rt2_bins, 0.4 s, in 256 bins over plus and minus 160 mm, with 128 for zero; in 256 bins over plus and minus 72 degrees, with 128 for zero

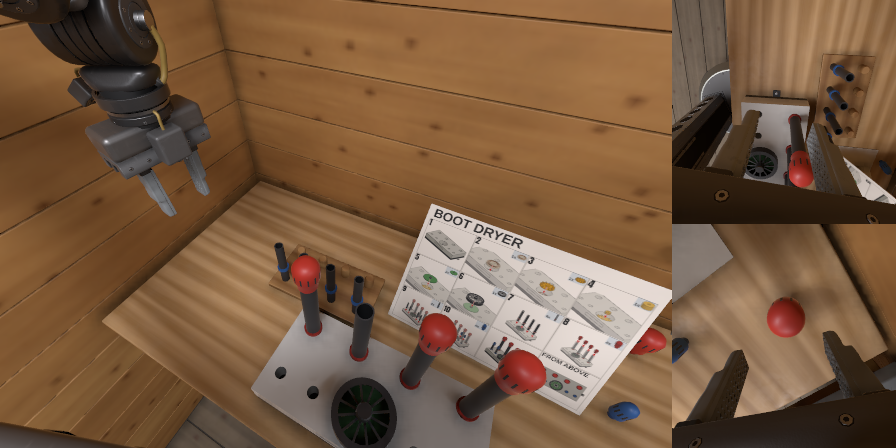R 477 -634 151, 0 1 -100, 73 -68 -1, 68. L 409 267 425, 0 0 -100, 87 -49 0, 44. Base. Camera 129 11 697, 68 10 -73, 14 -99 0

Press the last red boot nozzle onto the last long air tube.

0 128 126 96 127 129 128 98 128 128 128 128 128 128 153 128 128 128
